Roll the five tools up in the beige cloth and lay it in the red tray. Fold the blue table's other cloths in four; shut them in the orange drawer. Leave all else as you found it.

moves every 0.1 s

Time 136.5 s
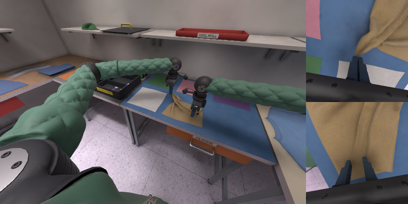C541 R564623362500600500545500589028e665552289 L534614409500600500455500411002e410561386

R501509500
R501506499
hold
R500500498
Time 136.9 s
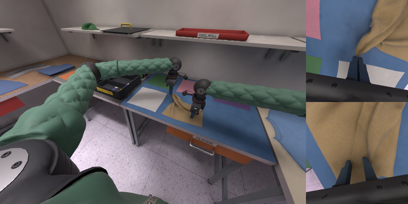C541 R564626363500600500545500589028e665554289 L534614409500600500455500411002e410561386

hold
R500500499
hold
R500500498500500500494
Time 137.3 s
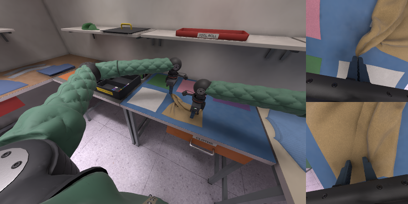C541 R564626363500600500545500589028e665554289 L534614409500600500455500411002e410561386

hold
R499499497500500500490
R499499496
R499500496500500500495
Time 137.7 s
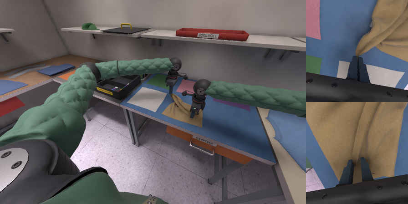C541 R564626362500600500545500589018e665554289 L534614409500600500455500411002e410561386

R499500497
R499499497500500500496
R499499497
R499500497500500500497
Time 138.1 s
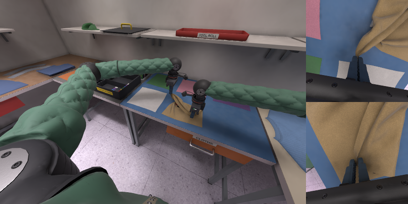C541 R564626361500600500545499589009e665554289 L534614409500600500455500411002e410561386

R499500496
R499499496
hold
R499500497
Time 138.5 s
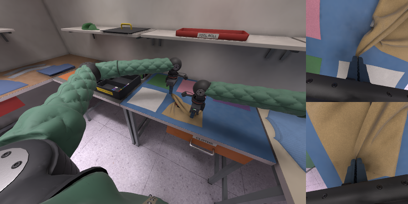C541 R563626360500600500545499589003e665554289 L534614409500600500455500411002e410561386

hold
hold
hold
R502495500e499497502
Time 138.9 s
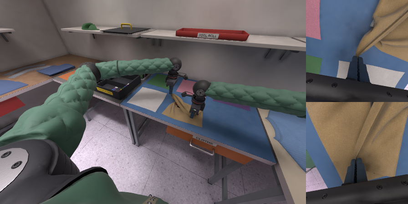C541 R563626360500600501545499589003e665554289 L534614409500600500455500411002e410561386

R504489501
R505482503
R507478505
R508478507
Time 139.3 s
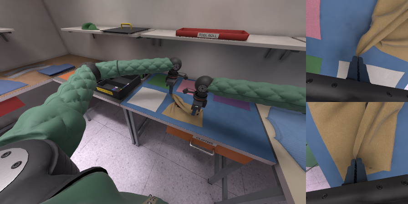C541 R565620362500600500545499590003e666550288 L534614409500600500455500411002e410561386

R510480508
R511483510
R512485513
R513487514
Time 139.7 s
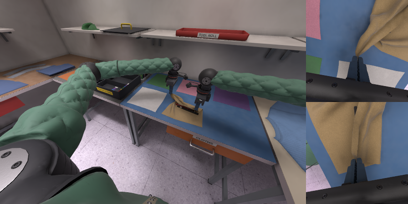C541 R569613367500600500545500589003e666547287 L534614409500600500455500411002e410561386

R514488515
R514488515e498495502
R514488515 Le504501501
R514490515 L501498501
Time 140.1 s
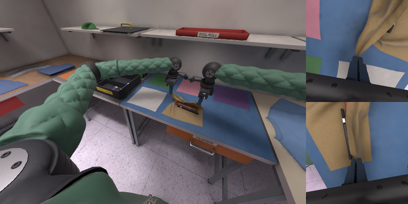C541 R575608373500600500545500589003e666543286 L534614409500600500455500411002e410561386

R514492515 L503497504
R514498515 L505500507
R514500516 L507499509
R515503516 L507499509
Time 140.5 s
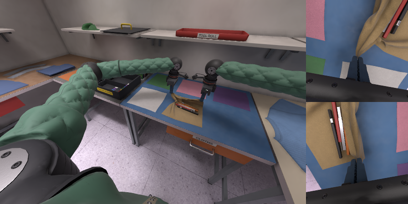C541 R581608380500600500545500589003e666544287 L536615412500600500455499411002e412561387

R515505516 L506499509
R514506516 L506500509
R514506516 L506501508
R514507516 L506502508
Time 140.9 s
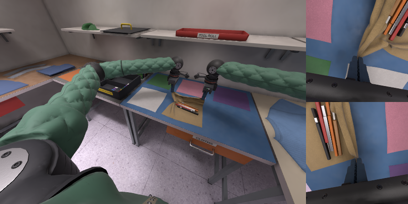C541 R587611388500600500545500589003e665547288 L538615416500600500455500411002e415562387

R513509515 L506504508
R511511514 L505505508
R510513514e493509509 L505506507e511504502
R508513512 L505505506e511503502
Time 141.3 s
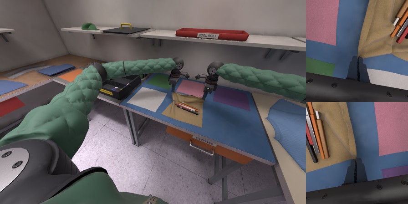C541 R592616394500600500545500589003e664549290 L540618420500600500455500411002e418563388

R508512510 L504504506
R506509507 L503503504
R504506505 L503502502
R502501502
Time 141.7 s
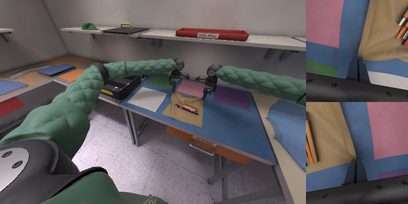C541 R594621398500600500545500589003e662551292 L542620422500600500455500411002e420563388

L500499500
hold
hold
R500499499
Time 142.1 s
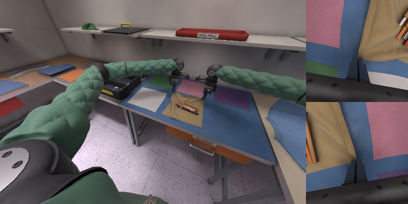C541 R594621398500600500545500589003e663551292 L542620422500600500455500411002e420563388

R501500499
R502501500 L501500500
R503502501 L501502501
R503503501 L502504503
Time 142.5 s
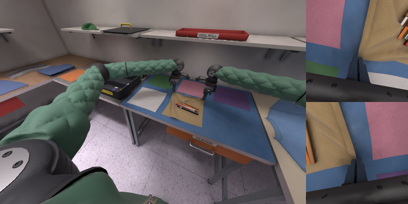C541 R595622399500600500545500589003e662552292 L542621423500600500455500411002e420564388

R504504501 L502505503
R505505502 L502505503
R505505502 L502504503
R504504502 L502503503
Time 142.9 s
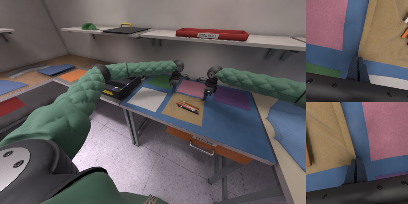C541 R597624400500600500545500589003e662553292 L543624425500600500455500411002e422565388

R503503501 L502503502
R502502500 L501502501
R502501500500500500511 L500501500501500500512
hold
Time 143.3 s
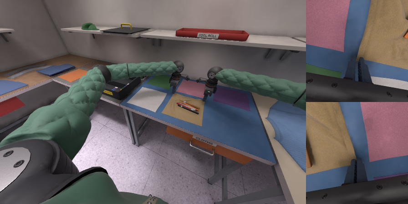C541 R598626400500600500545500589003e662554292 L543625426500600500455500411014e422566388

L500499499500500500500
hold
hold
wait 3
R500492499500500500503 L500492500
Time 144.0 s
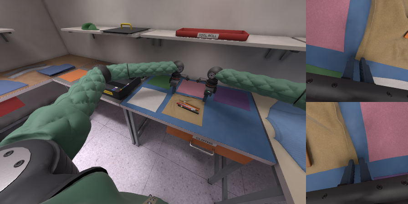C541 R598626400500600500545500589014e662554292 L544625426500600500455500411014e422566388

R501485499500500500506 L500485500
R501478499 L499478499
R499476498500500500514e496492504 L499477495500500500496e505499501
R493481495500501500500e496493506 L497483488e501493501
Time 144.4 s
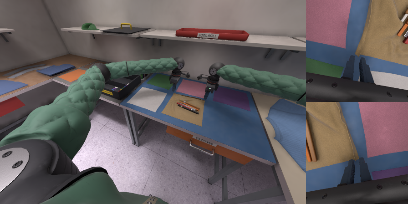C541 R598618400500600500545500589014e662550291 L543618425500600500455500411014e422563389

R486488492500502500523e495497506 L494492480500500500494
R479495489500503500500 L492496475
R476497487500503500509 L492499472500500500494
R475498486500503500500 L493499472
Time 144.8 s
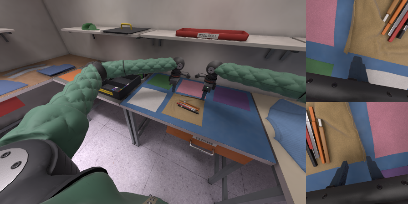C541 R590616396500600500548500588046e662549292 L541616416500600500455500411000e417561388

R476498486500502500510 L494501474
R475499486500502500500 L496506481
R476498486500503501509 L498510488
R475498486500503501500e494501507 L500511493
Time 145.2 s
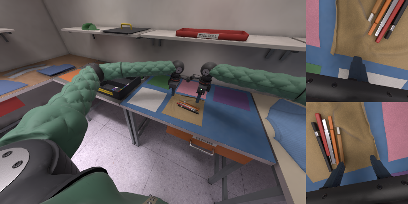C541 R580615391500600500551500586065e661549294 L539619408500600500455500411000e414564387

R476498486500503500509 L501509497
R476498486500503500500
R476498486500503500509
R476498486
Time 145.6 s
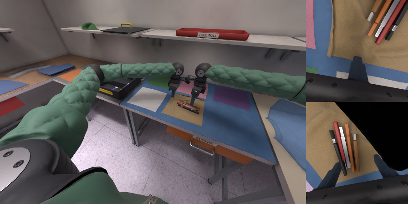C541 R570615386500600500555500583083e659548296 L539621407500600500455500411000e414565387

R477499487500502500503
R483503490 L500499499
R488508492500502501500
R494509495
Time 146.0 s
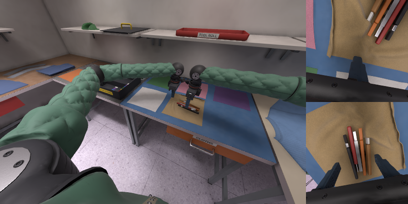C541 R562616382500600500557500582086e657549299 L539622407500600500455500411000e414565387

R498508498
R500504499
hold
hold
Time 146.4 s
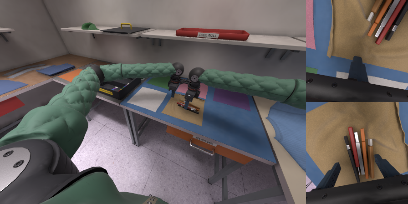C541 R561619381500600500558500582086e656551299 L539622407500600500455500411000e414565387

R502501500e496500504 L502500499
R503503503500501500503e497504504 L504502499
R504506505500502500500e496507504 L505505498
R504509505500502500500 L505506498
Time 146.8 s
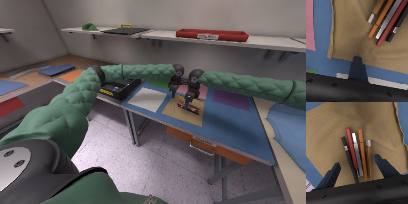C541 R562622383500600500559500581088e656552299 L540624407500600500455500411000e415566387

R503510503 L503508499
R502507501500501500500 L501504500
R501506499 L500504498
R500504499 L500502498
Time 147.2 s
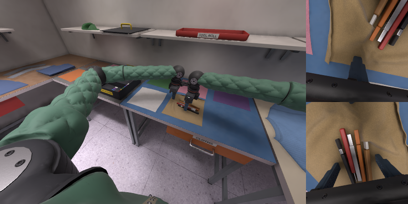C541 R563625384500600500560500580089e656553300 L541626407500600500455500411000e416567387

hold
hold
R501499499500500500496
hold
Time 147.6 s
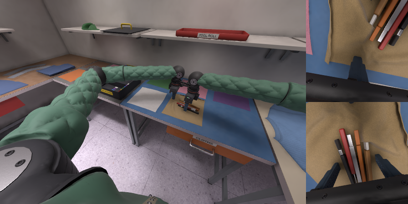C541 R563626384500600500560500580089e656554300 L541626407500600500455500411000e416567387

R500499498
hold
R500499499501500500496
hold
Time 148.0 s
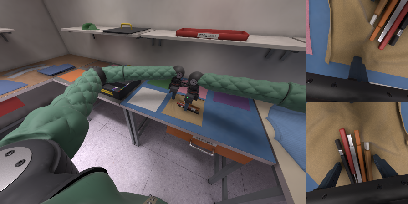C541 R563626384500600500560500580081e656554300 L541626407500600500455500411000e416567387

R501498499500500500497
hold
R500498499500500500496
hold
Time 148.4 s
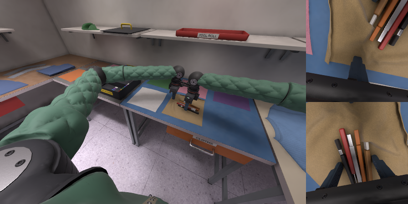C541 R563626384500600500560500580074e656554300 L541626407500600500455500411000e416567387

R500499499500500500496
hold
R500499499500500500496
hold
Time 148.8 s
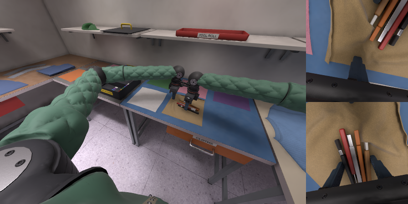C541 R563626384500600500560500580066e656554300 L541626407500600500455500411000e416567387

R501498498500500500496
hold
R500498499500500500496
hold
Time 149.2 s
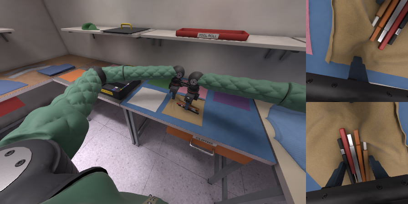C541 R563626384500600500560500580058e656554300 L541626407500600500455500411000e416567387

R500499499500500500497
hold
R501499499501500500496
hold
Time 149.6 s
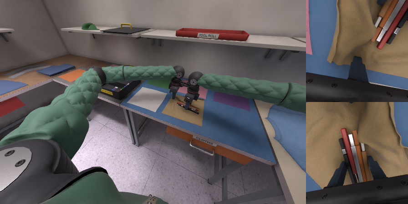C541 R563626384500600500560500580052e656554300 L541626407500600500455500411000e416567387

R500498499500500500496
hold
R500499499500500501496
hold
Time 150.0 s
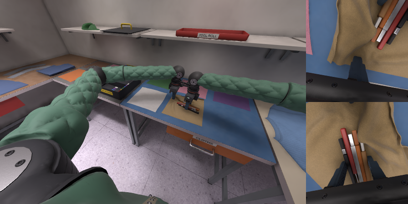C541 R563626384500600500560500580051e656554300 L541626407500600500455500411000e416567387

hold
hold
hold
hold
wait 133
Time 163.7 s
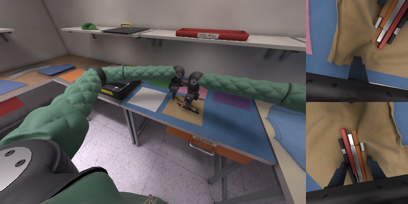C541 R563626384500600500560500580051e656554300 L541626407500600500455500411000e416567387

hold
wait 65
R502498498
R503497496
R505496495
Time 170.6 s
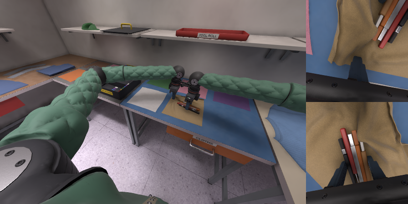C541 R564626383500600500560500580051e657554299 L541626407500600500455500411000e416567387

R506496494
R507496494
R508496494
R508497494
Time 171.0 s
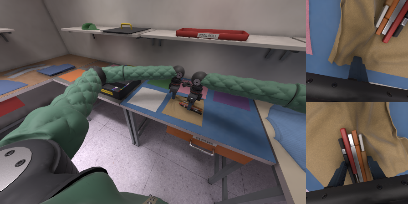C541 R567625381500600500560500580051e659553296 L541626407500600500455500411000e416567387

R507497494
R506497494
R506497495
R505497495
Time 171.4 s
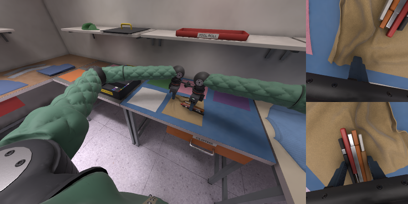C541 R569624379500600500560500580051e661553294 L541626407500600500455500411000e416567387

hold
R501498498
hold
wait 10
R499495498 L499495499
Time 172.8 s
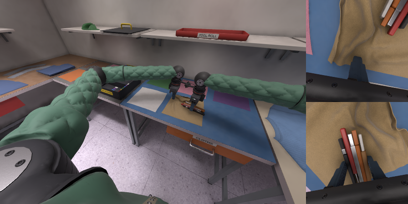C541 R570624379500600500560500580051e662553293 L541626407500600500455500411000e416567387

R496492496e497497504 L497489499500499500500
R492491495500498500500 L495481499
R488492495500497500500 L494477497500499500510
R486495496500496500500 L491483492500499500507
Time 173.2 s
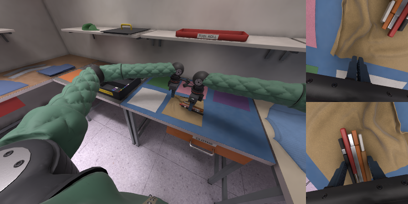C541 R566622377500600500558500582051e661552294 L538620407500600500456500410010e414565387

R485497496500495500500 L488490486500499500505
R484498496500494500500 L486495481e491498498
R483499496500494500500e490504511 L486496480500500500505
R483499496500494500500e490501511 L486496479
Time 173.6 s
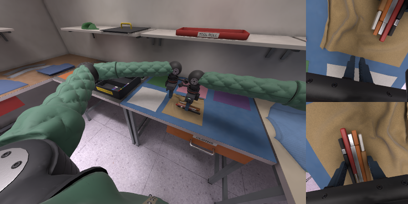C541 R559621376500600500551500586051e657551298 L532617399500600501457501410011e408562385

R484498496501494500500 L486496479500500500504
R485501495500494500500 L486497478
R487503496500495500500 L486497479499500501503
R492506498 L487497481
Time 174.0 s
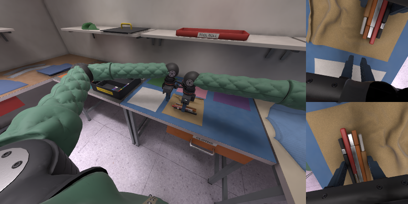C541 R553622375500600500544500590051e655551301 L526616391500600500457500410018e401562383

R497509498 L489498483
R499508499 L491497486500500500500
R500505499 L494497490
L498498494
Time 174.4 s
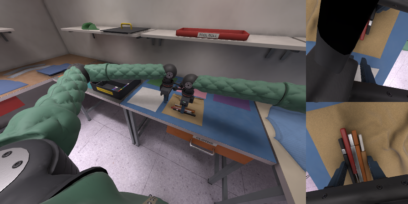C541 R552625375500600500544500590051e654553302 L523616386500600500457500410018e397562382

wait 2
L500498499
hold
R500499499500500500510
R500499499500500500507
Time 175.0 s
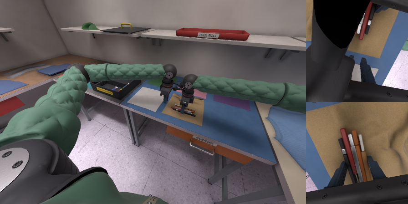C541 R552626375500600500544500590059e654553302 L523616386500600500457500410018e397562382

hold
hold
hold
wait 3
R501493499
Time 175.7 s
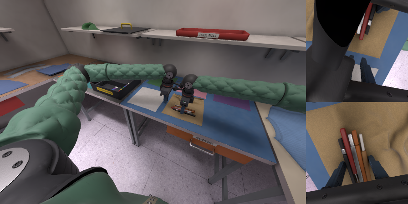C541 R552626375500600500544500590058e654553302 L523616386500600500457500410018e397562382

R501487498
R502482497
R504481495500500500496
R510486491
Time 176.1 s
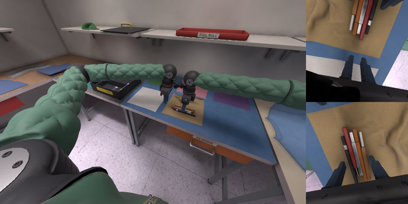C541 R553619374500600500544500590056e655550301 L523616386500600500457500410018e397562382

R516493486e511498488 L501499499
R519497482500500500496e516500483 L506499497
R519498482e515501483 L511499494
R519499482500500500496e514501483 L516500491
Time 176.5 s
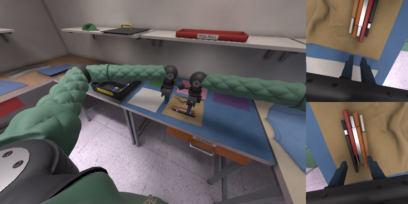C541 R560619368500600500544500590050e661550294 L525617385500600500457500410018e399563383

R519499484 L518503490
R515499487500500500496 L517502492
R511503489 L512506493
R505506493500500500496 L506508496
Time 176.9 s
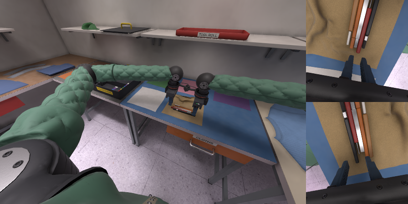C541 R566618362500600500544500590042e666549287 L531618382500600500457500410018e405563385

R503506497 L502507498
R501504499500500500496 L500503498
hold
R500499499500500500496 L500499499
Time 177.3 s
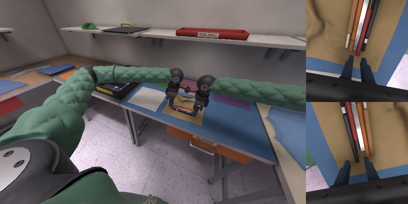C541 R567620362500600500544500590034e667550286 L532620382500600500457500410018e406565385

hold
R500499499500500500496
hold
R499499499500500500496
